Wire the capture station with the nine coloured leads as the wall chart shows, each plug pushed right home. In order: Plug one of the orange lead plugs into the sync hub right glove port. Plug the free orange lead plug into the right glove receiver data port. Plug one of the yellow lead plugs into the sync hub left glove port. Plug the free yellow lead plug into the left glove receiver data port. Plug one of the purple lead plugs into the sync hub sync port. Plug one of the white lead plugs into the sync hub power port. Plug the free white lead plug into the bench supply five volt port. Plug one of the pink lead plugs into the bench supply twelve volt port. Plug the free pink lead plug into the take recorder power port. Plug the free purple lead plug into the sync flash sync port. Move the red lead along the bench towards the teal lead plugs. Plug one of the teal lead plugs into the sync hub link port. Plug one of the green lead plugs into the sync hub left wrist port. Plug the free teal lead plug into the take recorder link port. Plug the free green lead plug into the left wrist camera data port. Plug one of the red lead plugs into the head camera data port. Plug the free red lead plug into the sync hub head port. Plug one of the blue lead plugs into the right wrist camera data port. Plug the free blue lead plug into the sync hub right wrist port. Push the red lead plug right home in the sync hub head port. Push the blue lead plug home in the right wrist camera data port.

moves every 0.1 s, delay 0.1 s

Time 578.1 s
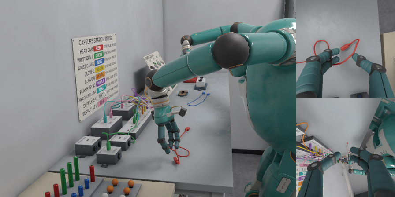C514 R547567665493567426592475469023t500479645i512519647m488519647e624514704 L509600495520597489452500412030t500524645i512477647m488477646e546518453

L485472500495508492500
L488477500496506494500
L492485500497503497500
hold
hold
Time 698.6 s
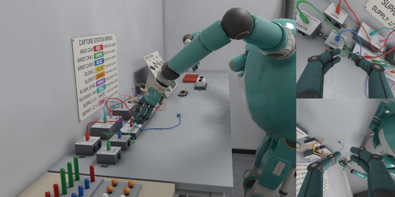C514 R555567700494567426592475470023t500479645i512519647m488519647e632514740 L483588542445582517478466591024t500521645i512480647m488480647e560501489

L528493545512483482500
L528494546512483482500e486494519
L527494546512483482500e486494520
L527495545512483482500e487497519
L526499543513483482500e487501519
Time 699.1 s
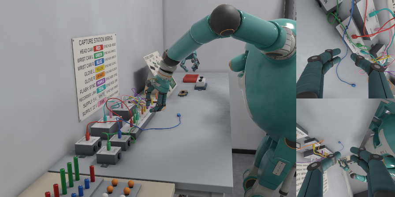C514 R555567700494567426592475471023t500479645i512519647m488519647e632514740 L498584569467591525438459567024t500521645i512480647m488480647e552498499

L525503541513483482500e488504517
L525508540513483482500e488508517
L524510539513483482500
L524511538513483482500
L524511538512483482500
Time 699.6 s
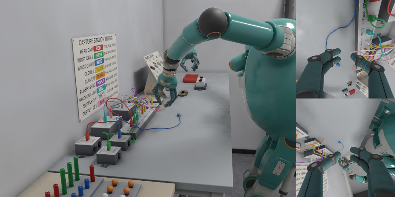C514 R555567700494567426592475471023t500479645i512519647m488519647e632514740 L511587593486590542410471532024t500521645i512480647m488480647e545503508

L524511538513483482500
L524511538513483482500e490514516
L524511538513483482500
L524511537512483483500
L521513533512484484500
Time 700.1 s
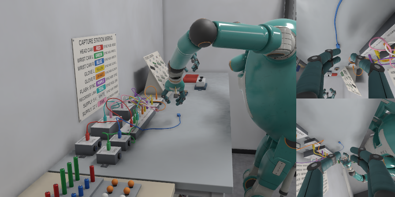C514 R555567700494567426592475470023t500479645i512519647m488519647e632514740 L523593615497579561400500496024t500521645i512480647m488480647e539511518

L518517527511486485500
L512520517508489488500
L506520509506492492500
L502516504504495495500e501521499
L501511501502497497500e501512499
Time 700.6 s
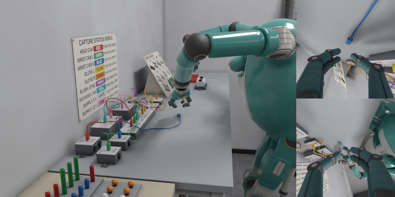C514 R555567700494567426592475470023t500479645i512519647m488519647e632514740 L530603626499568573405523477024t500521645i512480647m488480647e538524522

L499505500e501506499
Le500503499
hold
hold
L500500500
hold
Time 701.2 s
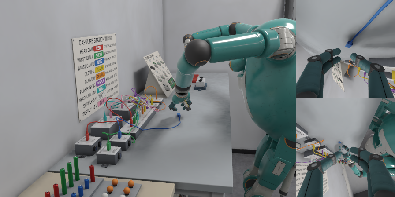C514 R555567700494567426592475470023t500479645i512519647m488519647e632514740 L530605626499567574406525476024t500521645i512480647m488480647e538526521

L500503501
L498507502501499500500
L497511504
L497515505500499500500e500513505
L498515504500499500500e500513505
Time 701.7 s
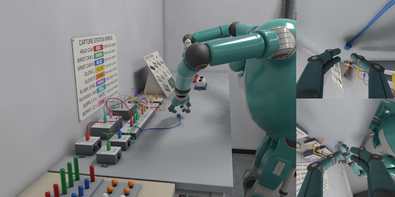C514 R555567700494567426592475470023t500479645i512519647m488519647e632514740 L529610628498567574407525475024t500521645i512480647m488480647e538530523

L499513501500499500500e501512502
L501509500e501509500
L501506500
L502507500
hold
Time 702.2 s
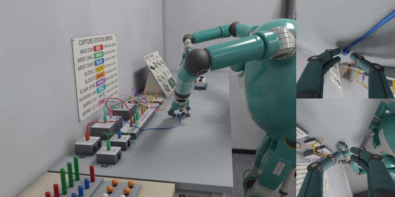C514 R555567700494567426592475471023t500479645i512519647m488519647e632514740 L528613628496566575407524474022t500520644i512480647m488480647e538534523

L502506499
Lt500503502
hold
Lt500498501i500505500m500505500
Lt500497501
Lt500497501i500505500m500505500
Lt500497501i500505500m500505500
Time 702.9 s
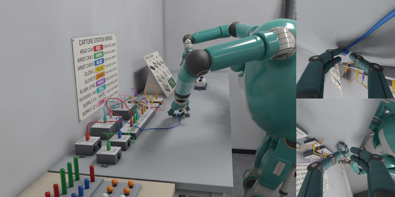C514 R555567700494567426592475470023t500479645i512519647m488519647e632514740 L528613628496566575406524474015t500516645i512484647m488484647e538535523

Lt500497501i500505500m500505500
Lt500501501i500501500m500505500
Lm500506500
Lt500502500m500506500
Lm500506500
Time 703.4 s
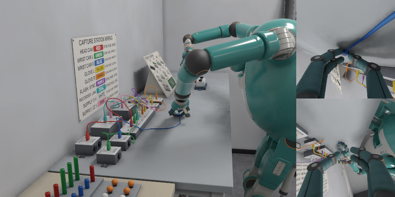C514 R555567700494567426592475470023t500479645i512519647m488519647e632514740 L528613628497566575407525474009t500514645i512485647m488491647e538534523

Lt500497499i500503499m500502499
Lt500493498i500506499m500503498
Lt500490496i500508497m500504496
L501503499m500503498
L501500499m500502499
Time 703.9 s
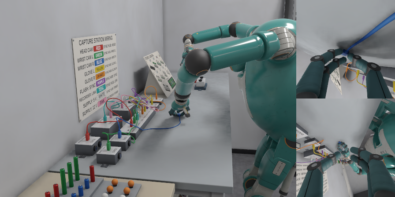C514 R555567700494567426592475470023t500479645i512519647m488519647e632514740 L528613629497566575407525474004t500512644i512485646m488498644e538534523

L502494499
L503486499t500493498i500510497
L507480500499501501500t500496499i500508498m500498501
L514478501498503503500t500499500i500506498m500496501
L521477502498504504500e501494495
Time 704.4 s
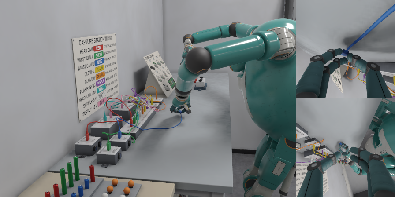C514 R555567700494567426592475470023t500479645i512519647m488519647e632514740 L531607628497568574406524475004t500512645i512484647m488498644e539532520

L528477502497504504500m500498501e500494497
L531477501496505505500t500497499e500494500
L532478501496505506500e499493503
L532478502496505506500
L532479502496506505500
